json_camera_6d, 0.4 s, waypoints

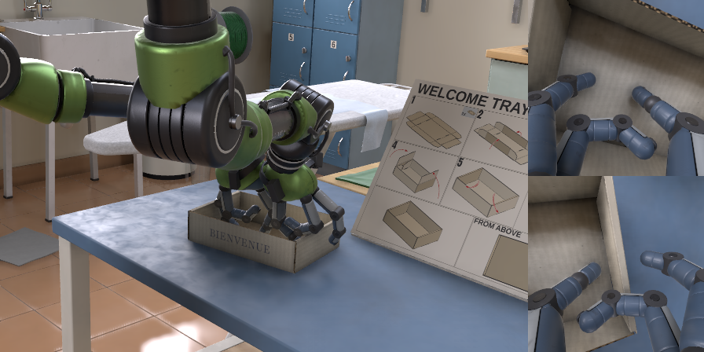R 79 107 1265, 35 88 32, 76 -6 -65, 14, tips 0 -25 144, 12 33 140, -12 -20 92. L -26 91 1350, 8 87 48, 94 10 -33, 14, tips 0 26 146, 12 -30 147, -12 21 91. Base. Camera 504, 5 -95 -30
{"right": {"position": [0.079, 0.107, 1.265], "rotation": [0.553, -0.471, 0.687, 0.757, -0.062, -0.651], "gripper": 0.014, "thumb": [0.000, -0.025, 0.144], "index": [0.012, 0.033, 0.140], "middle": [-0.012, -0.020, 0.092]}, "left": {"position": [-0.026, 0.091, 1.350], "rotation": [0.333, -0.481, 0.811, 0.939, 0.096, -0.329], "gripper": 0.014, "thumb": [0.000, 0.026, 0.146], "index": [0.012, -0.030, 0.147], "middle": [-0.012, 0.021, 0.091]}, "base": [0.000, 0.000, 0.000]}

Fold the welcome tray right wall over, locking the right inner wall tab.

{"right": {"position": [0.081, 0.099, 1.260], "rotation": [0.549, -0.478, 0.686, 0.760, -0.058, -0.648], "gripper": 0.014, "thumb": [0.000, -0.025, 0.145], "index": [0.012, 0.033, 0.143], "middle": [-0.012, -0.022, 0.099]}, "left": {"position": [-0.029, 0.105, 1.352], "rotation": [0.338, -0.467, 0.817, 0.939, 0.108, -0.327], "gripper": 0.022, "thumb": [0.000, 0.033, 0.148], "index": [0.012, -0.033, 0.148], "middle": [-0.012, 0.021, 0.091]}, "base": [0.000, 0.000, -0.001]}
